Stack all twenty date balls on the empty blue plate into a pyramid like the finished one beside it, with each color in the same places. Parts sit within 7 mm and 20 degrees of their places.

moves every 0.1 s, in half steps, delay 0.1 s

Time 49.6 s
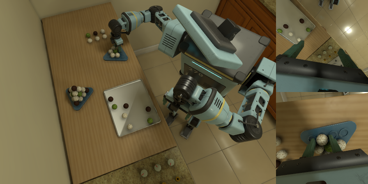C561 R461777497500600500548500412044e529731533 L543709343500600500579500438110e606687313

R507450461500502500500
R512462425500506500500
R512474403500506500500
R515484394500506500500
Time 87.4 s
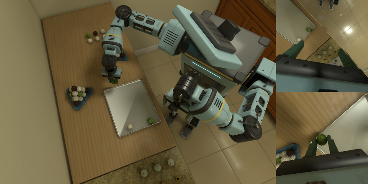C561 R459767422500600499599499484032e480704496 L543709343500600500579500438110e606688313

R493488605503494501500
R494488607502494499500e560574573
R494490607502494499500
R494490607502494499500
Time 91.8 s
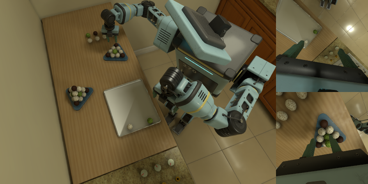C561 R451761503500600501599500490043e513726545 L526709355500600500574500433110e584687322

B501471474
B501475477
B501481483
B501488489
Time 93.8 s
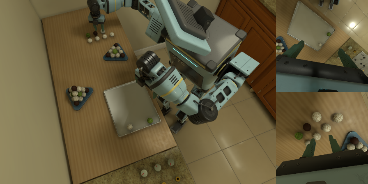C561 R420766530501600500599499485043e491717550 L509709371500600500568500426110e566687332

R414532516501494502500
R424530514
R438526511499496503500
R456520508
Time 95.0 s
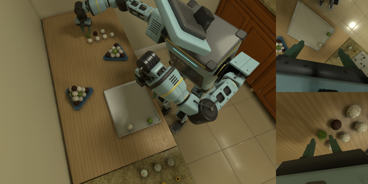C561 R398778534500600500599500489043e473708535 L509709371500600500568500426110e566687332

R500528500
R500516500500500500497
R500508500
R500502500500500500497
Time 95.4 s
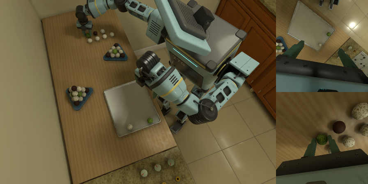C561 R398784534500600500599500489037e472708534 L509709371500600500568500426110e566687332

R500500500
R500500500500500500497
hold
R500496500
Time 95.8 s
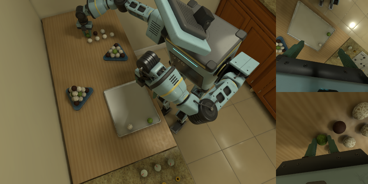C561 R398784534500600500599500489033e472708534 L509709371500600500568500426110e566687332

R504478499
R512460493
R534454476
R556458461500498500500
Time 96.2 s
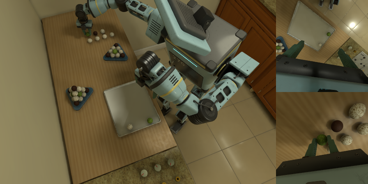C561 R400778533500600500599500489033e477710540 L509709371500600500568500426110e566687332

R570464454500496500500
R575468450
R578472447500498500500
R582478445499496498500
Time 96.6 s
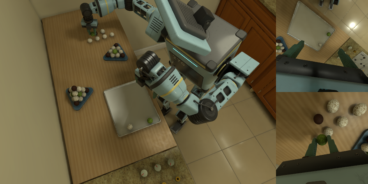C561 R418770521499600501600501491033e490719549 L509709371500600500568500426110e566687332

R584482444
R582484445499498498500
R581484443499496498500
R583488443
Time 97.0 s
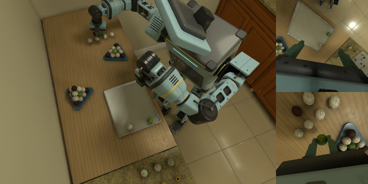C561 R435765509499600501600501494033e497725553 L509709371500600500568500426110e566687332

R585490442
R584492444499496498500
R578496447e512488510
R571502451499496496500e508480510
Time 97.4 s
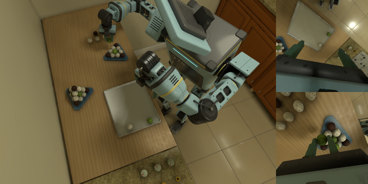C561 R451763499498600501600502496033e502726555 L509709371500600500568500426110e566688332

R554508462e505490507
R538512475
R521510488499498498500
R507504495
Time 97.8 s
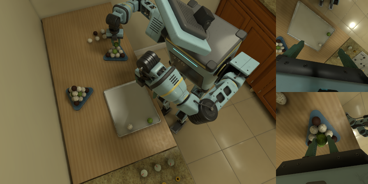C561 R461765492499600500600501497033e502725555 L509709371500600500568500426110e566687332

hold
hold
R500522500
R500540500
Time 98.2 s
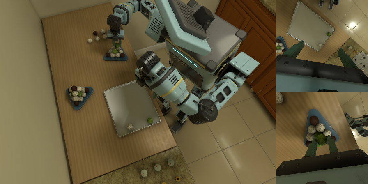C561 R461767492500600500600500498033e502725555 L509709371500600500568500426110e566687332

R500540500
R500528500
R500516500
R500508500
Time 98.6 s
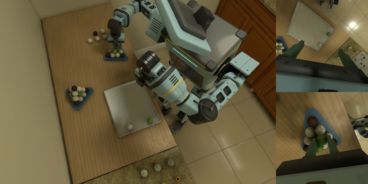C561 R461774492500600500600500498033e503726556 L509709371500600500568500426110e566687332

R500504500
R500502500500500500511
hold
hold
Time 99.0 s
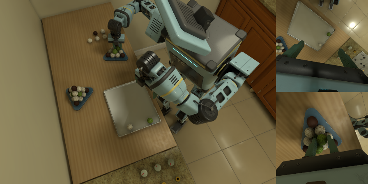C561 R462774492500600500600500498044e504726556 L509709371500600500568500426110e566687332

hold
hold
hold
R500474500
R500448500
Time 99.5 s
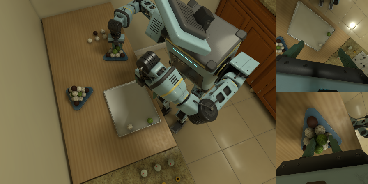C561 R461770492500600500600500498044e503726556 L509709371500600500568500426110e566687332

R499436498
R499436498
R502438499e487484499
R502438499e485470499
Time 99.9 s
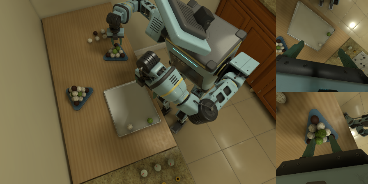C561 R461758492500600500600500498044e500724555 L509709371500600500568500426110e566687332

R500438500e481474496
R500438500e480484493
R500438500e480478493
R500438500e480472493
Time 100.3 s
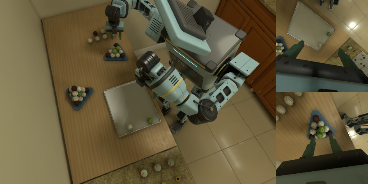C561 R461744492500600500600500498044e497719554 L509709371500600500568500426110e566687332

R500440500e481472495
R500440500498500501500e488464496 Le501496502
R500464500e497470499
Re497490499
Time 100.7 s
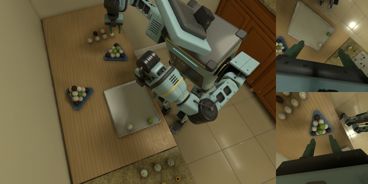C561 R462733492500600500600500498044e494712553 L509709371500600500568500426110e566687332

hold
hold
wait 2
R499502498
R499502498499502498500
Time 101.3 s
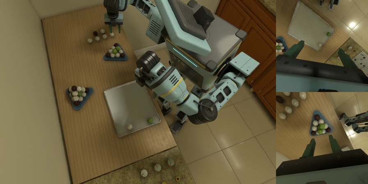C561 R462733492500600500600500498044e494713553 L509709371500600500568500426110e566688332

R499502498497504499500
R499504496497504499500
R499506496497506499500e498510501
R498506494496506500500e497512499
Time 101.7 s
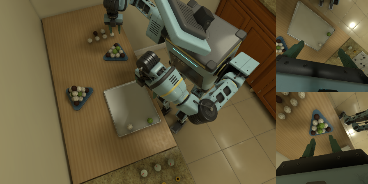C561 R461734491501600498600499495044e494713553 L509709371500600500568500426110e566688332

R497506493495508498500
R497506493495508498500e499512498 Le502498499
R496508491493508498500e499518496
R496510489493510498500e499520498
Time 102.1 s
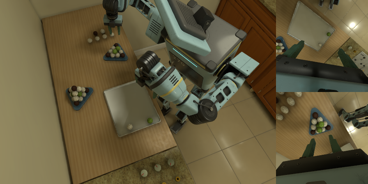C561 R461735489502600494599498489044e493716552 L509709371500600500568500426110e566688332

R498510488492510497500e499516496
R497510486492510497500e499518498
R496510484490512497500e498518494
R495512482490512495500e495520491
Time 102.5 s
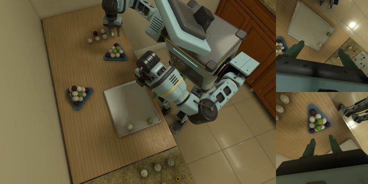C561 R460738486503599487598494481044e493720551 L509709371500600500568500426110e566687332

R494512479490512495500e495520493
R493514477490514495500e495522491
R494510474489514494500e491522488
R496512472489512494500e491522488
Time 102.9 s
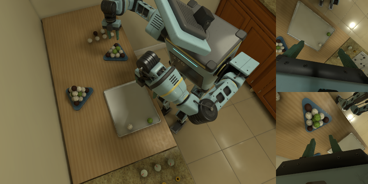C561 R458740481506598479595488472044e491725549 L509709371500600500568500426110e566687332

R495512470489512494500e491522486
R494510468489514494500e487522482
R495510464489514494500e487524482
R496510461490512491500e484524480
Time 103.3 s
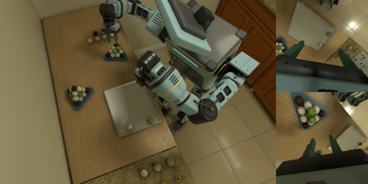C561 R457743474508595470591481464044e489730546 L509709371500600500568500426110e566688332

R495508459488512492500e483520477
R496506456488512492500e483520477
R497504454490512491500e482522475
R497502452490512491500e478520472
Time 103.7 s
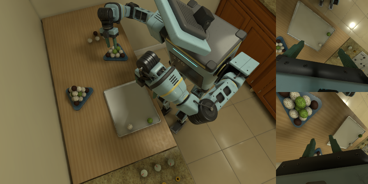C561 R457744465511592463587473458044e485734541 L509709371500600500568500426110e566687332

R498502449490510491500e478518472
R499502447490510491500e478516470
R500496444490510491500e477512468
R503494445492508490500e476510464
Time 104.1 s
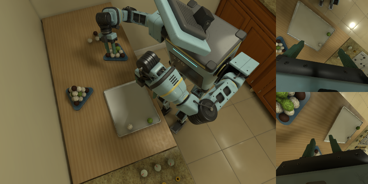C561 R456744454514589456581464454044e480737534 L509709371500600500568500426110e566687332

R502492444495508491500e474508465
R502492444495508491500e473504463
R506492444495506491500e475506462
R509490445496504491500
